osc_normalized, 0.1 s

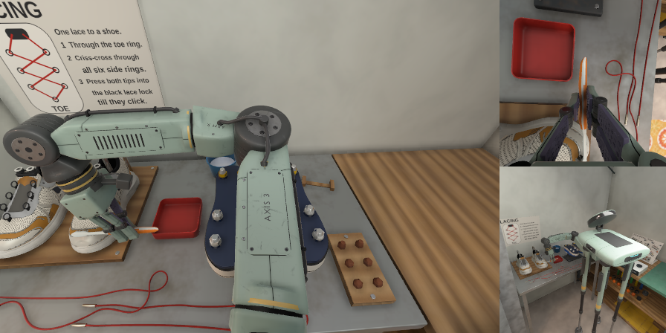R 506 317 80, -3 -25 -97, -97 -22 9, 11. Base. Head 6 40. Camera 241 8 519, 76 8 -64, 10 -99 0

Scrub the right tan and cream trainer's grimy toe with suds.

[-0.016, 0.021, -0.004, 0.019, 0.002, -0.055, 1.00, 0.000, 0.000, 0.000, 0.000, 0.000]
